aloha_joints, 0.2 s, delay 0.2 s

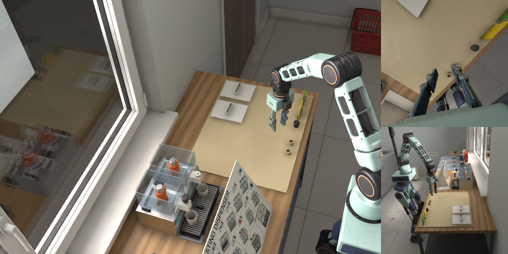R joints 44 39 2 96 -2 45 -5, 418 -351 144, -1 0 -100, -58 -82 0, 43. Torso joints 416. Base. Camera 203 910 1583, 30 -59 -75, -93 -36 -8
[0.763, 0.686, 0.041, 1.673, -0.042, 0.793, -0.085, 0.31, 0.416, 0.000, 0.000, 0.000]

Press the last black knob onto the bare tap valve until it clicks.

[0.904, 0.811, 0.004, 1.517, -0.013, 0.821, -0.163, 0.31, 0.416, 0.000, 0.000, 0.000]
